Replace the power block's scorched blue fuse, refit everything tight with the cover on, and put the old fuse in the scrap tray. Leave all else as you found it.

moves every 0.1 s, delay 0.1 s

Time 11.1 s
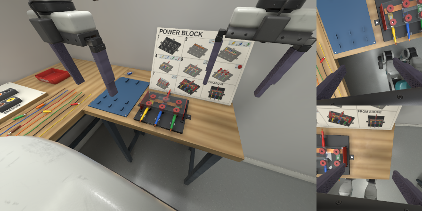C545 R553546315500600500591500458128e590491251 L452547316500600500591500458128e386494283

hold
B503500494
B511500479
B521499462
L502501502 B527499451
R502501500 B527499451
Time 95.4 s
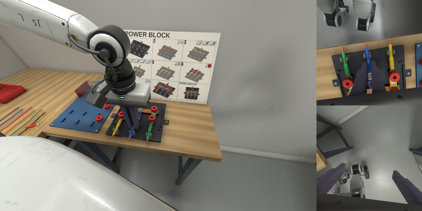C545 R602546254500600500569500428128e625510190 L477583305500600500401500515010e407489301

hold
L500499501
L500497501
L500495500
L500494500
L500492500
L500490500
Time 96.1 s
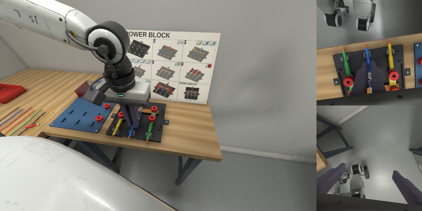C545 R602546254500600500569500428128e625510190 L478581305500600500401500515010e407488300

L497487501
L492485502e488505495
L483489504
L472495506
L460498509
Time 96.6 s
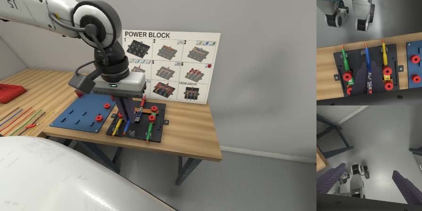C545 R602546254500600500569500428128e625510190 L474574306500600500401500515010e400490297

L452499512
L449501513e457559485
L448504512
L452507511
L459508510
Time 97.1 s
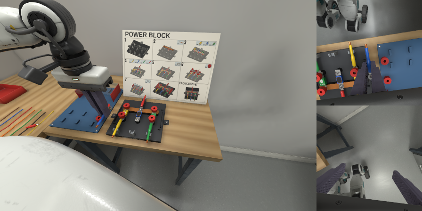C545 R602547254500600500569500428128e625510189 L448574312502600500401502515010e377521289

L466509509e496549491
L474507506e494521486
L480506504e494505486
L484505504e495502488
L485505504e495504488
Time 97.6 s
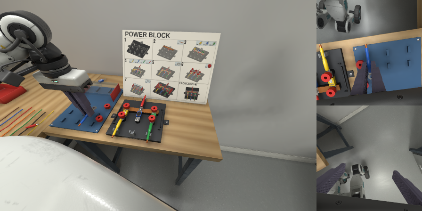C545 R602547254500600500569500428128e625510190 L431578316501600500401500515010e373544282

L487508503e496506488
L491509502e498508492
L496506501e499504496
hold
L500500500
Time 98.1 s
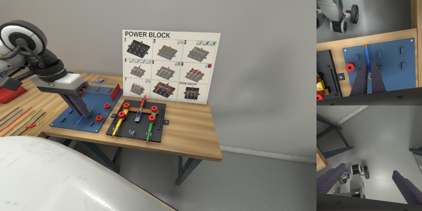C545 R602546254500600500569500428128e625510189 L426582318500600500401500515010e371547277

hold
L500501500
L500504500
L500507500
L500510500
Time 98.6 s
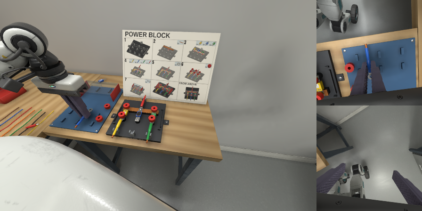C545 R602546254500600500569500428128e625510189 L426583318500600500401500515010e371547277

L501512500
L500510500
L500506500500500500510
hold
hold
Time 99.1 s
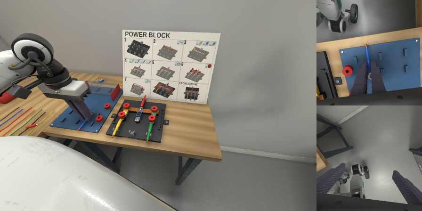C545 R602546254500600500569500428128e625510190 L426588318500600500401500515010e371549275

hold
hold
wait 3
L500499500
L500496500
L500493500
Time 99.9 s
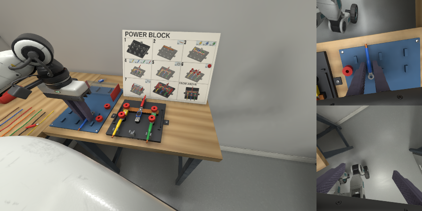C545 R602546254500600500569500428128e625510189 L426588318500600500401500515020e371549275

L501490500
L504486501500505500500
L507484502500512500500
L515487505500525500500
L523491507500538500500
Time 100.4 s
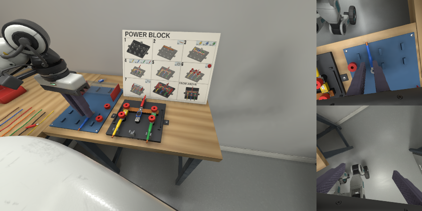C545 R602546254500600500569500428128e625510190 L428581318500600500404500529020e371545279

L528493508499545500500
L530493509499548499500
L531492509500549499500
L530493509500549499500
L530494509500549499500e518474520
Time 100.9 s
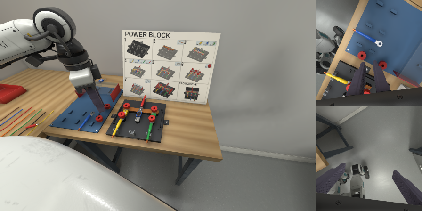C545 R602546254500600500569500428128e625510190 L444577323499600500462500593020e377528291

L531495509500549499500e520479521
L531496509500549499500
L530497509500549499500
L530498508500550499500
L530499508500550499500
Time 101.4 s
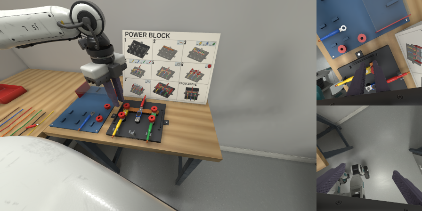C545 R602547254500600500569500428128e625510189 L461575328499600500553501585020e390514303

L530500509500549499500
L530500509500549499500
L529500509500547499500e526484510
L526501508500542499500
L518502506500530499500
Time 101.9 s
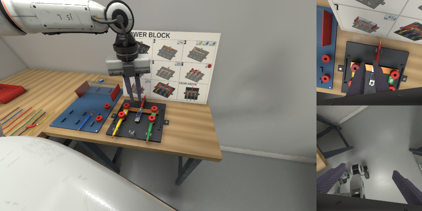C545 R602546254500600500569500428128e625510189 L478574333500600500600501509020e405505311

L510505503500518499500e510497504
L504504501501508500500e504496501
Le502498500
L500500500
hold
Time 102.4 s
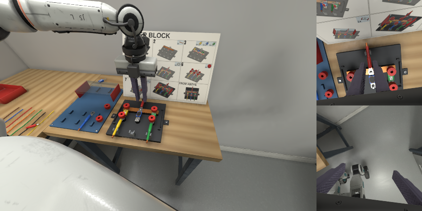C545 R602547254500600500569500428128e625510190 L482576334500600500599500485020e410503313

L500501500
L500507501
L500513501
L500515500
L500514500e501500501
L500508500e501498500
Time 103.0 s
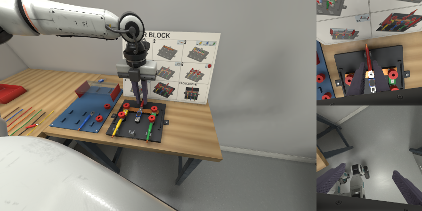C545 R602547254500600500569500428128e625510189 L482581334500600500599500485020e410504314

Le500499499
hold
L500500500500500500480
hold
hold
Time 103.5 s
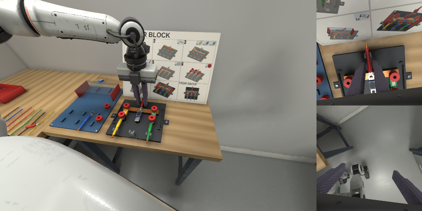C545 R602546254500600500569500428128e625510190 L482582334500600500599500485020e411504314

hold
hold
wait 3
L500499500
L500498500
L501495500
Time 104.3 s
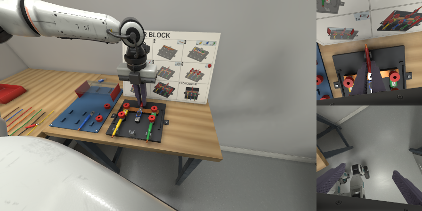C545 R602546254500600500569500428128e625510190 L482582334500600500599500485010e411504314

L500493500
L500492500
L499490500
L496486499
L491485498
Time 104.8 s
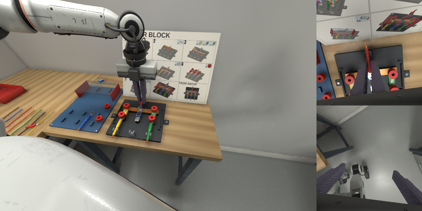C545 R602546254500600500569500428128e625510190 L482578334500600500599500485010e410502313

L479489496
L467495494
L455499492
L447500490
L444502488
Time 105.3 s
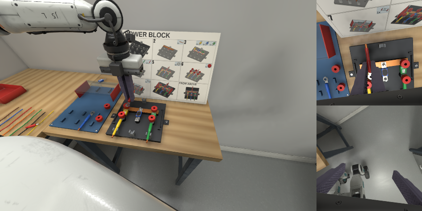C545 R602546254500600500569500428128e625510189 L467574332500600500599500485010e397506305

L443504488
L443507489
L445508490499500501500
L455508491
L466507493e491533481
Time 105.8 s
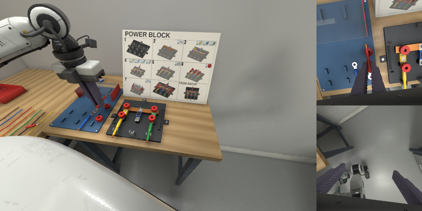C545 R602546254500600500569500428128e625510189 L437576325501600500599499485010e375533288

L471506495e493521482
L471506495e491512477
L467507494e489508470
L463507493e490506467
L470506494e494505475
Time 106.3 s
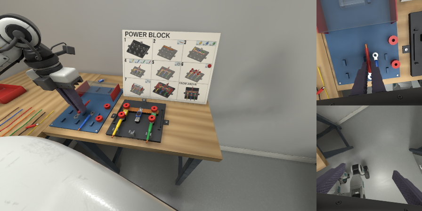C545 R602546254500600500569500428128e625510189 L419580322501600500599499485010e370545274

L482504497e496503484
L492502499
hold
hold
hold
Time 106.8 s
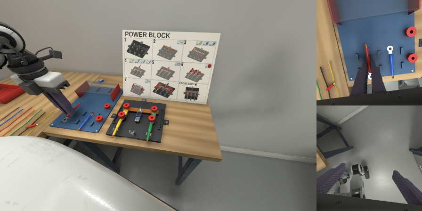C545 R602547254500600500569500428128e625510189 L410582320500600500599500485010e368547266

L500503500
L500507500
L500511500e501508498
L501512500
L501510500
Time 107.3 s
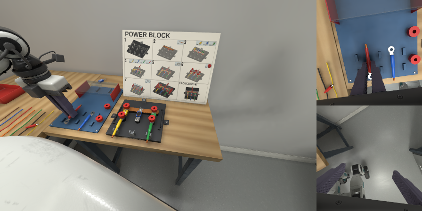C545 R602546254500600500569500428128e625510189 L410586320500600500599500485010e368548266

L500507500500500500510
hold
hold
hold
hold
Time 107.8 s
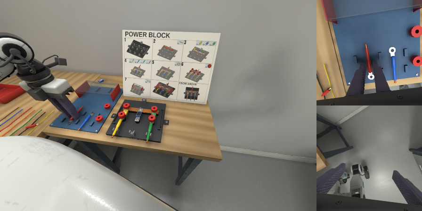C545 R602546254500600500569500428128e625510189 L410588320500600500599500485020e368549265

hold
L500498500
L500496500
L500493500
L501490500
L508487500
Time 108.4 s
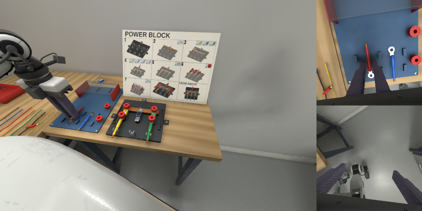C545 R602546254500600500569500428128e625510189 L410586320500600500599500485020e368549265

L517485500500500500503
L533486500
L548489500500500500505
L555491500
L557490500500500499504
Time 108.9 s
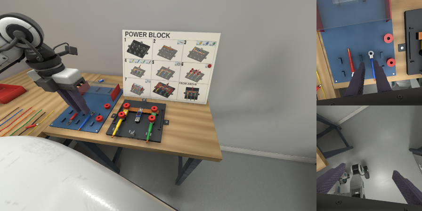C545 R602546254500600500569500428128e625510189 L427579320499600500599501485025e370542277

L558491499
L558492499e530455538
L559494499
L559496500500500499504
L557499500
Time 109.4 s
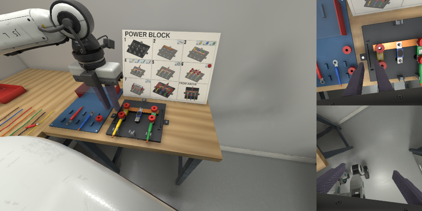C545 R602546254500600500569500428128e625510190 L459574320499600500599501485031e385519299

L552500500
L538504500
L523507500
L510505501
hold
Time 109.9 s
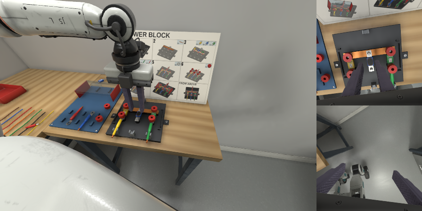C545 R602546254500600500569500428128e625510190 L479576319499600499599501485031e405505311

hold
L500500500
L500501500
L501504500
L501508500e502495499
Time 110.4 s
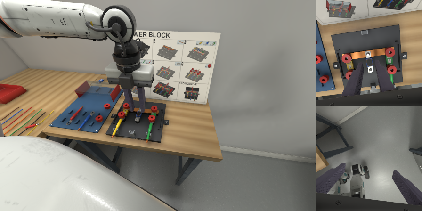C545 R602546254500600500569500428128e625510190 L480576320500600500599500485031e405505311

L500513500e503493498
L500514500
L500512500
L500509500
L500505500
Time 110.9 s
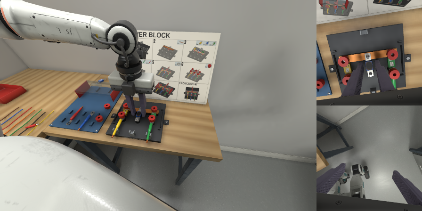C545 R602546254500600500569500428128e625510189 L480583320500600500599500485031e406504311

hold
hold
L500500500500500500469
hold
hold
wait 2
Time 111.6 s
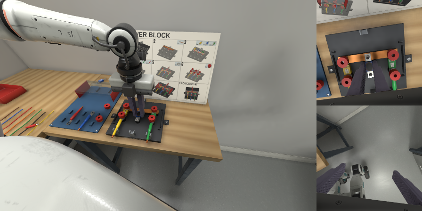C545 R602546254500600500569500428128e625510189 L480584320500600500599500485018e406504311

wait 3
L500499500
L500497500
L500494500
L500492500
L500489500
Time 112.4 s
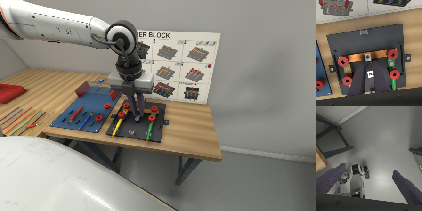C545 R602546254500600500569500428128e625510189 L480582320500600500599500485018e406504311

L499486501
L494483502
L487483504
L472488508
L457495512
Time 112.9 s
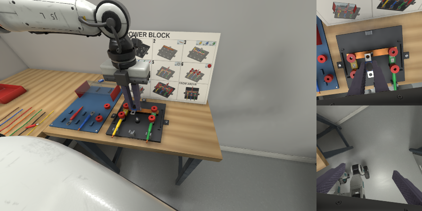C545 R602546254500600500569500428128e625510190 L475574321500600500599499485018e402503308

L449499515e461531481
L447500516e463535479
L446500516
L446499516
L446499516
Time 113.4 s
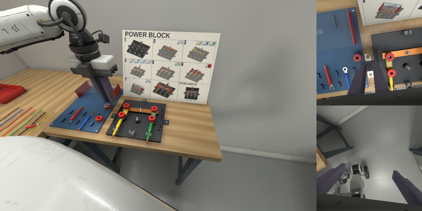C545 R602547254500600500569500428128e625510189 L447573329501600499599498485018e383519296

L446501516
L452507514
L461514511
L476520507
L489522504
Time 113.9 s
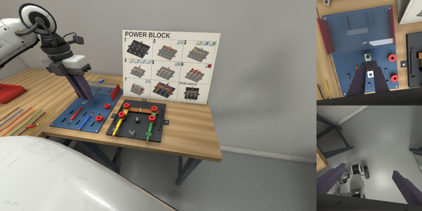C545 R602547254500600500569500428128e625510189 L422577336501600499599499485018e374536286

L496514502
hold
hold
hold
L500503500
L500507500
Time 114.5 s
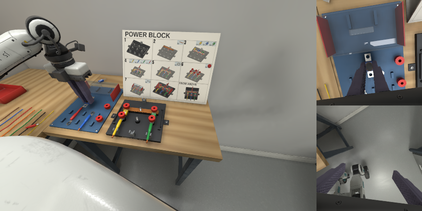C545 R602547254500600500569500428128e625510189 L420582337500600500599500485018e373539284

L500511500
L501512500
L500510500
L500506500501500500514
L500503500
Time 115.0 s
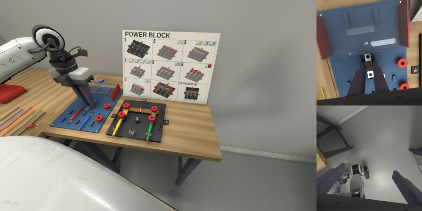C545 R602547254500600500569500428128e625510189 L420587337500600500599500485018e373541283

L500501500500500500500
hold
hold
hold
L500494500
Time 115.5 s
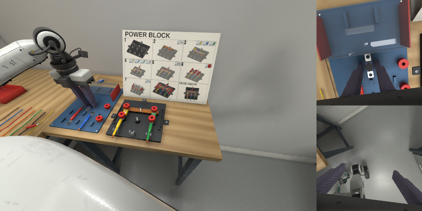C545 R602547254500600500569500428128e625510190 L421588337500600500599500485032e373542283

L500487500
L500476502500497500500
L499468505500494500500
L498470510499486500500
L497477517499475500500
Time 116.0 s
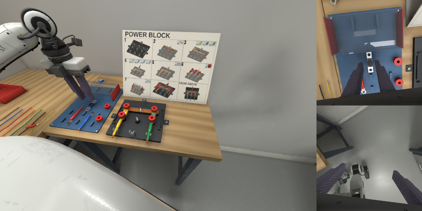C545 R602547254500600500569500428128e625510190 L420576339500600500600500492032e374538285

L495484525498464500500
L494489530498457500500
L494494533499453500500e512480515
L495498534499452499500e512485514
L495500534499452499500e513486514
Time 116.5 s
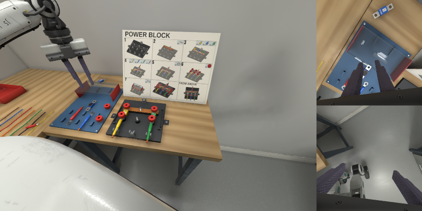C545 R602547254500600500569500428128e625510190 L417569354502600497577500564032e379524293

L494500534500451499500
L494502534500451499500
L494503535501452499500
L494507535501452499500
L494511535501452498500e516497515
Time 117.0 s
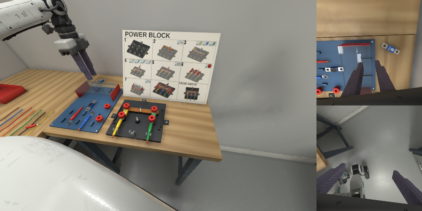C545 R602547254500600500569500428128e625510189 L414570373507600500495501600032e388516301

L493517535502452499500
L493522533502455499500
L495521526502464499500
L496517518501475500500e512499508
L498509510501487500500e507497503
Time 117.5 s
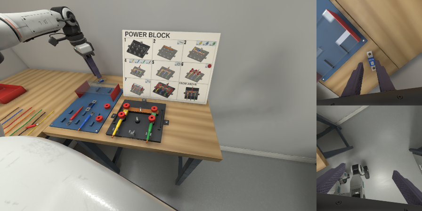C545 R602547254500600500569500428128e625510189 L411580390507600507425501566032e397516310

L500502503501496500500e501498500
L500500500
hold
hold
L500504500500500500500
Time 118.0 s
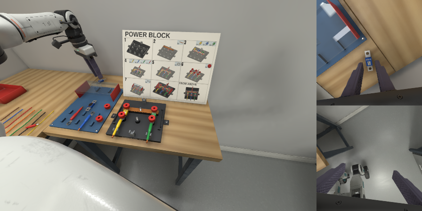C545 R602547254500600500569500428128e625510189 L411582391506600508420500560032e399515311

L500508500500499500500
L500513500
L500515499e499500499
L500513499e500498499
L500508500
